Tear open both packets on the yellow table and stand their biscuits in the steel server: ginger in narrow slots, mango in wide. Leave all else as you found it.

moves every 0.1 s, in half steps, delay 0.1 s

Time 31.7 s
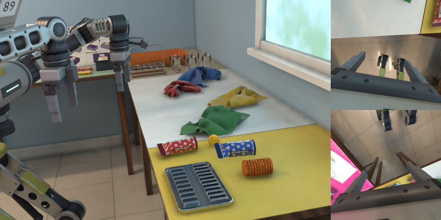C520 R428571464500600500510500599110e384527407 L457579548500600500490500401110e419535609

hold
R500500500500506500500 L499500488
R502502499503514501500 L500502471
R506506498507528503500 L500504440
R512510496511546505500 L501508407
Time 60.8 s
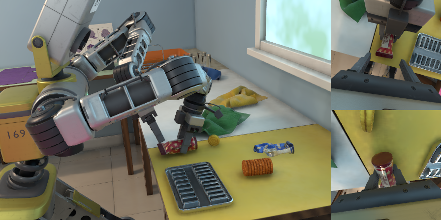C520 R503621497467594491527500404037e504545436 L486605492534594509525500403081e476528555

hold
hold
hold
hold
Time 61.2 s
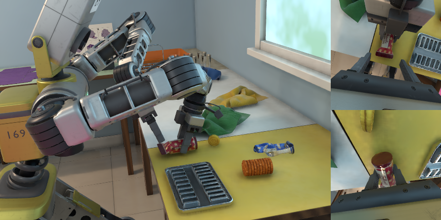C520 R503621497467594491527500404037e504545436 L486605492534594509525500403081e476528555

hold
R506494498500504500500 L504500499498504501500
R513490494500508500500 L512500499498510501500
R525488487500516500500 L526500499500518500500
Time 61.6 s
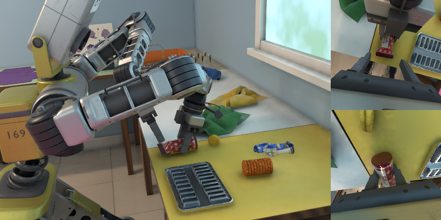C520 R503620497467594491526500403037e504544436 L487605492534594508524500403081e476528555

R536490482500526500500 L536500499500524500500
R544494479500534500500 L540500499500528500500
R546498478500536500500 L542500498500530500500
R546504478500534500500 L542500498500530500500
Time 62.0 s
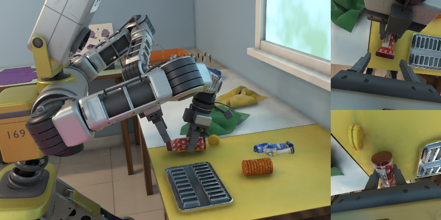C520 R510618494466594497509500400037e505544431 L493605492534594503508500400081e475531560

R542508480500530500500 L539500500500526500500
R530510487500520500500 L529500500500520500500
R519510492500512500500 L519500499500512500500
R508508497 L507500500500506500500
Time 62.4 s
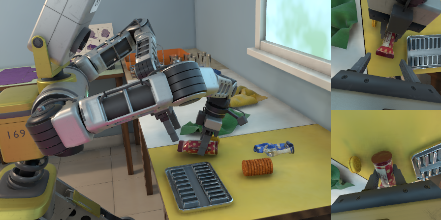C520 R519619490466594505487501401037e506545426 L501605492534594496488500401081e475535564

L502500499
R500500500
hold
hold
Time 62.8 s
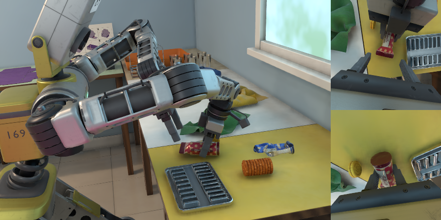C520 R520621489466594506485500401037e506546426 L502605492534594495486500401081e475535564

L504510499
L512524499
L516538499
L519546499e513522491
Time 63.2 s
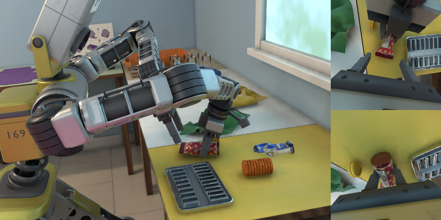C520 R520620489466594506485500401037e506546426 L503607492534594495486500401081e476537563

L516544499e512520492
L507538500e509518496
L502528499e508514497
L500520500e504510499
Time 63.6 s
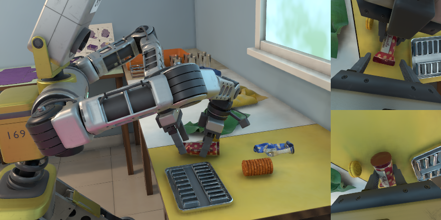C520 R520620489466594506485500401037e506546426 L506616492534594495486500401081e479541562

L500512500e503508501
L500504500e501504502
Le500498500
L500500500500500500484
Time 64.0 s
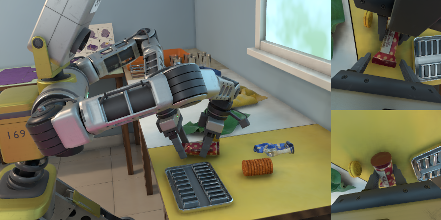C520 R520620489466594506485500401037e506546426 L506619491534594495486500401081e479543562

hold
hold
hold
L500500500500500500484
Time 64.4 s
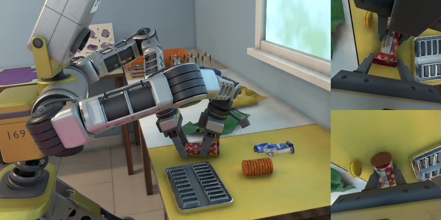C520 R520620489466594506485500401037e506546426 L506619491534594495486500401065e479543561

L500502500
hold
hold
L500500500500500500490
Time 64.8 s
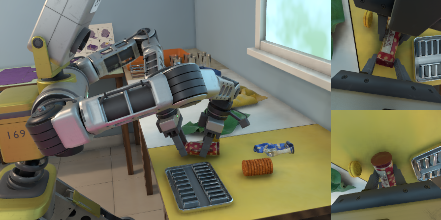C520 R520620489466594506485500401037e506546426 L506619491534594495486500401049e479543561

L500500500500500500490
L500502500500500500492
hold
L500500500498500501503
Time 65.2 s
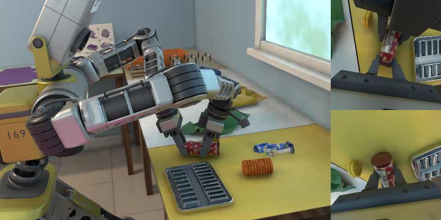C520 R520620489466594506485500401037e506546426 L506619491534594495486500401031e480543561

L500500500498500501490
L500500500500500500490
L500502500500500500495
hold
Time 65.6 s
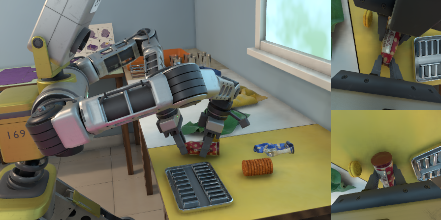C520 R520620489466594506485500401037e506546426 L506619491533594495486499401021e479543562

hold
hold
hold
hold
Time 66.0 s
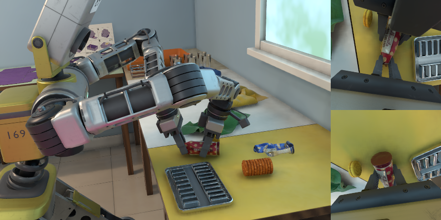C520 R520620489466594506485500401037e506546426 L506620491533594495486499401016e480543562

L500500500500500500496
hold
L500500500500500500497
hold
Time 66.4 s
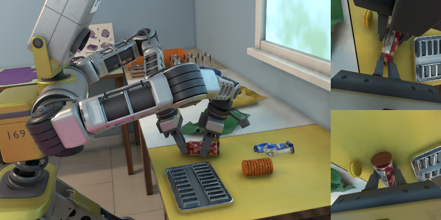C520 R520620489466594506485500401037e506546426 L506620491533594495486499401012e479543562

L500500500500500500497
hold
L500500500500500500497
hold
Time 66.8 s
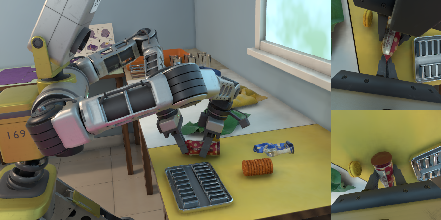C520 R520621489466594506485500401037e506546426 L507620491533594495486499401003e479543562

hold
hold
R502498499 L496500501
R504498499 L491498501
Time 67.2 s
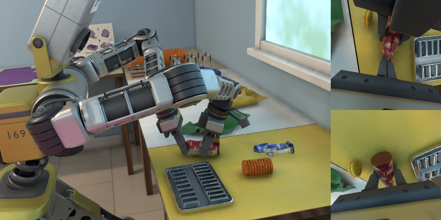C520 R520621489466594506485500401037e506546426 L507620491533594495486499401001e479543562

R504498499 L485498503
R504498499 L481498504
R507496500 L478496503
R509496499 L478496503
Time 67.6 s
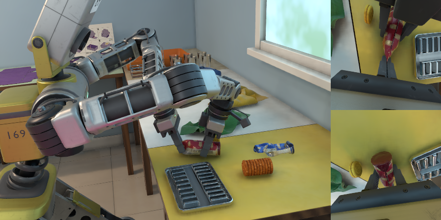C520 R520620489466594506485500401037e506546426 L504619492533594494486499401000e479543562

R508496497 L482498503
L487500502
R507498500 L491500501
hold
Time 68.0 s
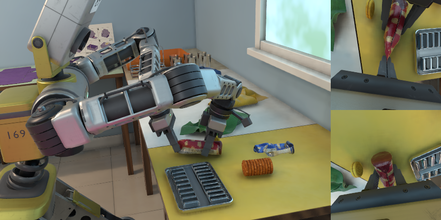C520 R521620489465594505485500401037e506546426 L501619492534594494486499401000e478542563

hold
hold
hold
hold
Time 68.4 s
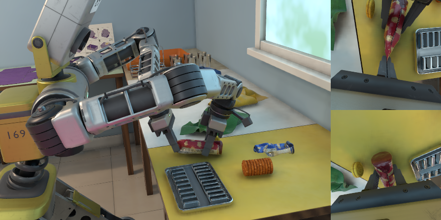C520 R521620489465594505485500401037e506547427 L500619492534594494486499401000e478542563

hold
hold
hold
hold
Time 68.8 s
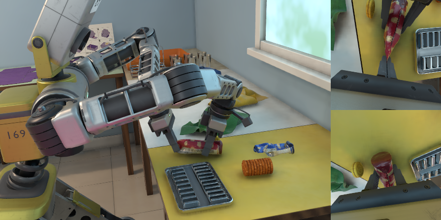C520 R521620489465594505485500401037e506547427 L500619492534594494486499401000e478542563

hold
hold
L497500499
hold
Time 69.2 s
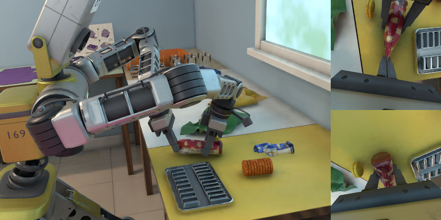C520 R521620489465594505485500401036e506547427 L500619492534594494486499401000e478542563

hold
hold
hold
hold
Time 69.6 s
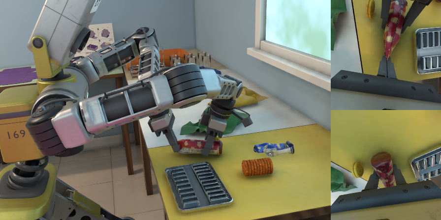C520 R521620489465594505485500401036e506547427 L500619492534594494486499401000e478542563

hold
hold
hold
hold
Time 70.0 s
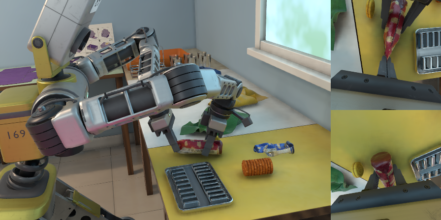C520 R521620489465594505485500401036e506547427 L500619492534594494486499401000e478542563

hold
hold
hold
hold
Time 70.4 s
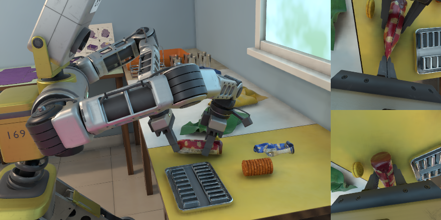C520 R521620489465594505485500401036e506547427 L500619492534594494486499401000e478542563

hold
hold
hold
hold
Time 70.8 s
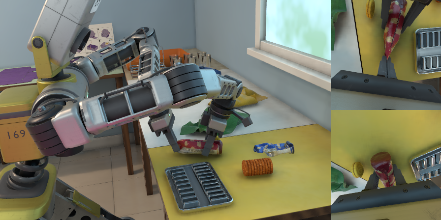C520 R521620489465594505485500401036e506547427 L500619492534594494486499401000e478542563

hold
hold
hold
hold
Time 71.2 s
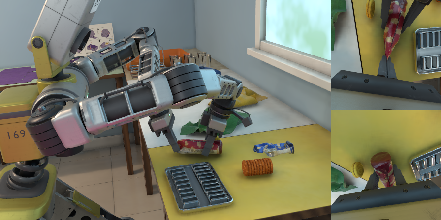C520 R521620489465594505485500401036e506547427 L500619492534594494486499401000e478542563

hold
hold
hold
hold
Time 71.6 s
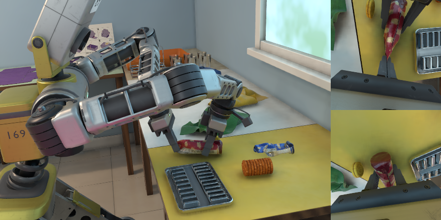C520 R521620489465594505485500401036e506547427 L500619492534594494486499401000e478542563

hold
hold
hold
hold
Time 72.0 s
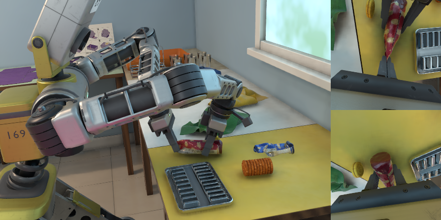C520 R521620489465594505485500401036e506547427 L500619492534594494486499401000e478542563

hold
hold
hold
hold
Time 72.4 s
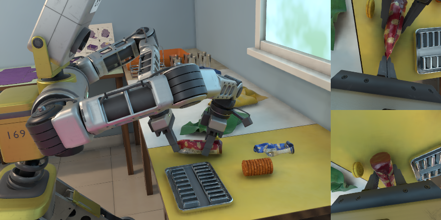C520 R521620489465594505485500401036e506547427 L500619492534594494486499401000e478542563

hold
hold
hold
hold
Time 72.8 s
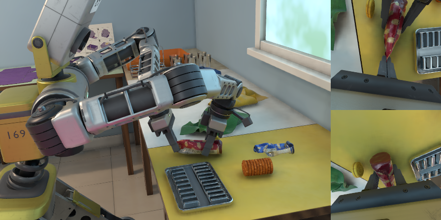C520 R521620489465594505485500401036e506547427 L500619492534594494486499401000e478542563

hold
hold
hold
L497500499498500501524
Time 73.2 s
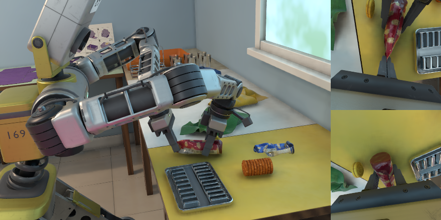C520 R521620489465594505485500401036e506547427 L500619492534594494486499401000e478542563

hold
L500500500500500500500
hold
L501500502500500500540
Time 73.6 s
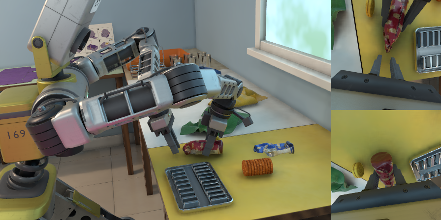C520 R522619489466594505485500401036e506547427 L500619492533594494486499401024e478542563

L500500500500500500540
L500500500500500500540
L500500500500500500536
hold
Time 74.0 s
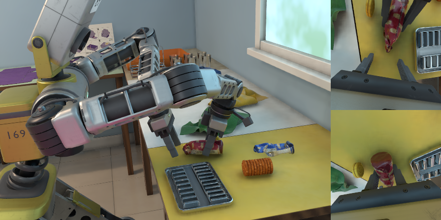C520 R522619489466594506485500401037e506546427 L500619492533594494486499401082e478542563

hold
hold
L500492500
L497480499
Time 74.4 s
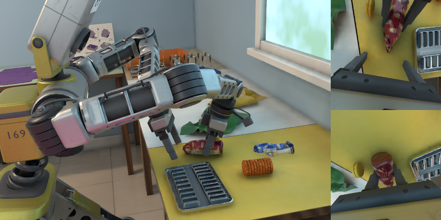C520 R522619489466594506485500401037e506546427 L500619492533594494486499401100e478542564

L492460503501498502500
R500500500500500500530 L484438509501496504500e476460511
L462432526501486512500
L435442550500470522510
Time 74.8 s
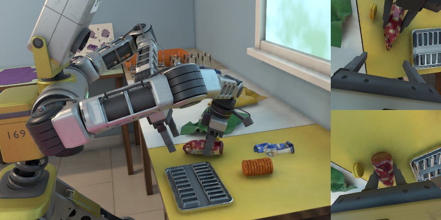C520 R522620489466594506485500401039e506547427 L498611493532595495487499401100e476537565

L442456571499456530500
L476464585498448536500
R506500498499500498500 L523466589495446538500
R517502496499500496500 L564468589490446538500
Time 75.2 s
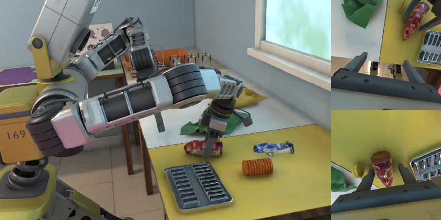C520 R522619489466594506485500401067e506547427 L488600507514599500516498401100e466534576

R531504496497500492500 L587468588487444538500e485522527
R543506495498500489500 L595468588483444536500e498516511
R540504494498498489500 L596468582481446532500
R533502494499500491496 L594468573479448529500
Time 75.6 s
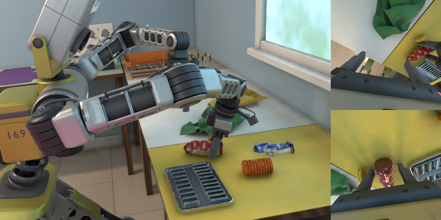C520 R528620488471596504485500401067e506547428 L504592525488599490554498416110e461539583

R521502495499500496500 L583474535480454524500
R509502499499500498496 L564482480483462517500
L541490447488474511500
R500500500500500500496 L522496448495484506500
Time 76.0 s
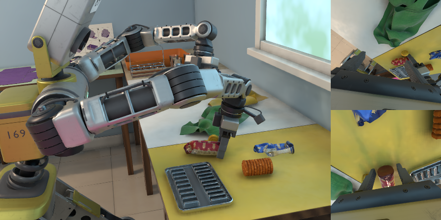C520 R533621488474597503486500401059e506548430 L521587533477592469579499439110e468542578

L511500466497492502500
R500500500500500500496 L503502483
hold
R500500500500500500496 L500500500
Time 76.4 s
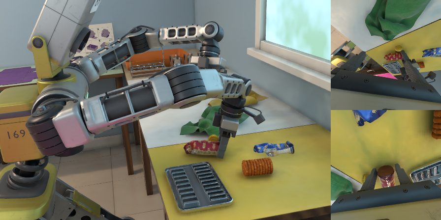C520 R533621488474597503486500401051e506548430 L524586525477590464584500445110e472543574

hold
R500500500500500500496
hold
R500500500500500500496
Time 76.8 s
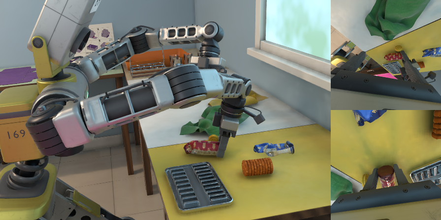C520 R533621488474597503486500401043e506548430 L524586525477590464584500445110e472543574

hold
R500500500500500500496
hold
R500500500500500500496
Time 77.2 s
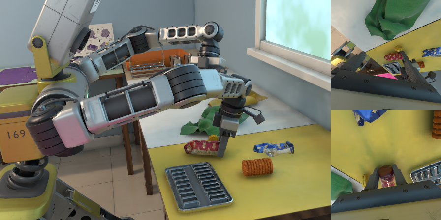C520 R533621488474597503486500401037e506548430 L524586525477590464584500445110e472543574

hold
hold
hold
hold
hold
hold
hold
hold
hold
hold
hold
hold
R500500500500500500506
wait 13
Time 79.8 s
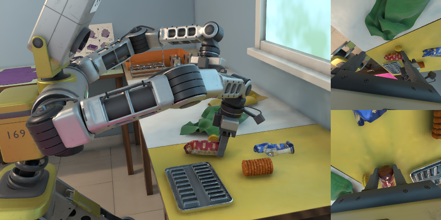C520 R533621488474597503486500401037e506548430 L524586525477590464584500445110e472543574

hold
R500496500499500496500
R502494499498500487500
R503486498497500475500
R504480499495500465500e483442493
R506476501494500460500e476432500
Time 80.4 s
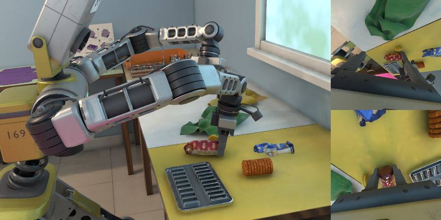C520 R533619487484599502486500401037e505543428 L525586525477590464584500445110e472543574

R504474499493500459500e472434505
R504470499494500460500e472440505 Le498492497
R504466499494500463500e473452504
R506462498494500467500e478462500
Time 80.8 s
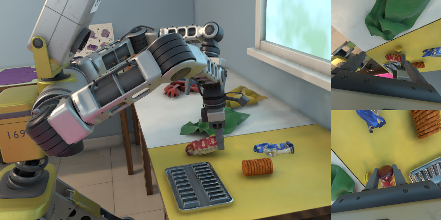C520 R534614487514599498486500401037e499530428 L524586525477590464584500445110e472543574

R507458500496500469500e478464503
R512456499494500467500
R518458497494500467500
R527464496495500472500
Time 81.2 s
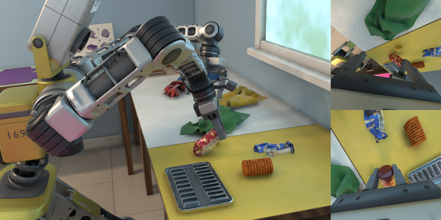C520 R536605487537593495486500401037e494521429 L525586525477590464584500445110e471542574

R533470494496500476500e491490504
R539478493496500481500e505506494
R543484492499500484500e510510493
R544486494498500487500e512514492
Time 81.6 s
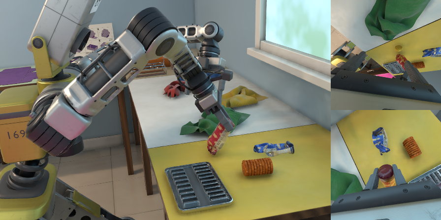C520 R542599486554584492486500401037e492519430 L524586525477590464584500445110e471542574

R543486495498500487500e513518491
R540484494498500487500e510512493
R537480494498500487500
R528472495497500485500e501500494
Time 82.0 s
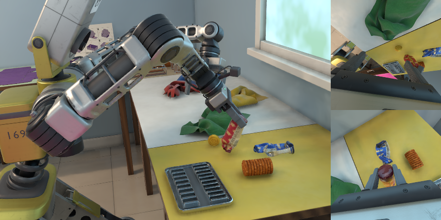C520 R551596485562578491486500401037e494522429 L525586525477590464584500445110e471542574

R518466497497500485500e500502490
R509470499499500488500e499498491
R504480499500500493500
R502490499499500496500
